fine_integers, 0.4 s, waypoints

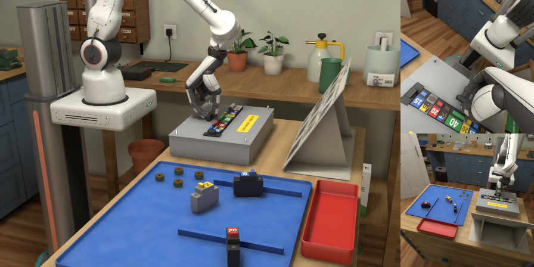R 471 -3 97, 32 -1 -95, -95 0 -32, 10, tips 22 52 175, 32 83 177, 8 84 176, -14 58 82, -30 58 75. Base. Camera 953 -1416 599, -32 88 -36, 94 34 -2
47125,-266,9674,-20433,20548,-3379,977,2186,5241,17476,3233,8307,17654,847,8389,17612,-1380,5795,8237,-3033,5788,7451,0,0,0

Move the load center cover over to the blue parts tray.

47218,-198,10100,-20383,20476,-3444,0,2590,8849,15769,2984,6543,17020,764,6718,16804,-1446,6128,7952,-3031,5876,7244,0,3,4
